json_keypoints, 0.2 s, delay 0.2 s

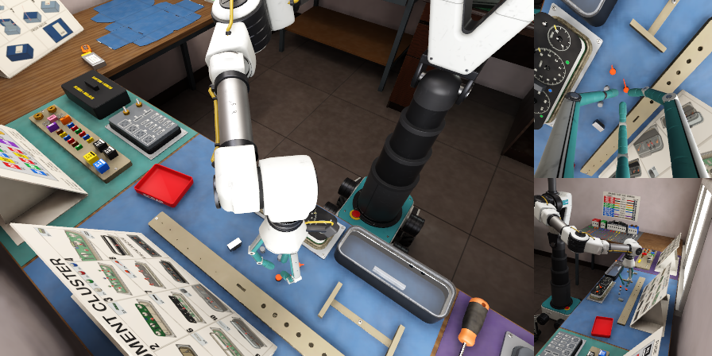R 595 -73 56, 1 0 -100, 99 10 0, 21, tips 0 -17 200, 15 9 200, -15 8 200. Base. Camera 811 62 684, -49 -38 -79, -62 78 0
{"arm": {"points": [593.9, -72.6, 175.5, 574.0, -75.4, 55.4, 615.1, -71.0, 55.6], "thumb": [0.0, -16.8, 199.7], "index": [14.7, 9.0, 199.5], "middle": [-15.1, 8.1, 199.7]}, "base": [0.0, 0.0, 0.000]}

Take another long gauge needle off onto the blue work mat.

{"arm": {"points": [522.7, -132.9, 218.2, 502.4, -137.4, 98.3, 542.3, -129.3, 98.1], "thumb": [0.0, -16.5, 199.7], "index": [14.9, 9.6, 199.7], "middle": [-14.5, 7.9, 199.6]}}
